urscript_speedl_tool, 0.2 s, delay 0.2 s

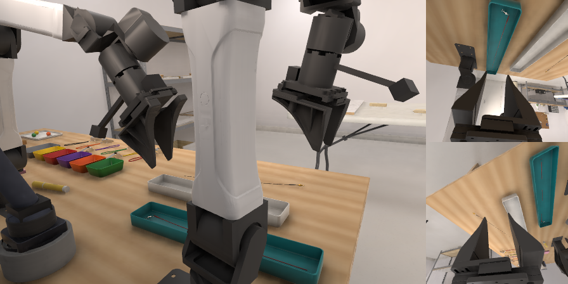R 187 126 448, -16 97 16, -72 -1 -70, 44. L -103 144 454, 51 81 -29, 52 -3 85, 40. Camera 280, -1 25 97, 100 5 0

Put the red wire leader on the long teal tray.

speedl(in_tool([0.000, 0.000, 0.000, 0.00, 0.00, 0.00]), a=5) # right
rq_move(107) # right
speedl(in_tool([0.013, -0.004, -0.002, 0.02, 0.05, 0.00]), a=5) # left
rq_move(119) # left
